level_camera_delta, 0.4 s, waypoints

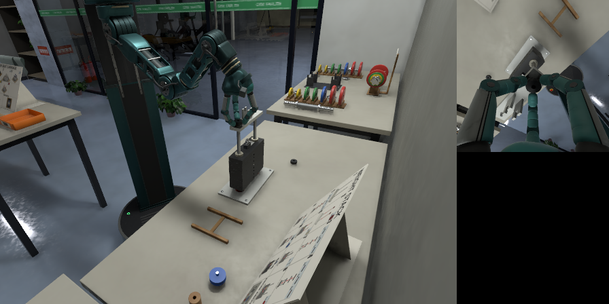R 19 335 764, 1 100 0, -93 1 37, 29, tips 0 -20 151, 20 11 152, -22 13 152. Base. Camera 636, -2 51 86, 100 4 0

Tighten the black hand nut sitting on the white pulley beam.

R500501501500500500499t500499500i500499499m500500500 B500500500
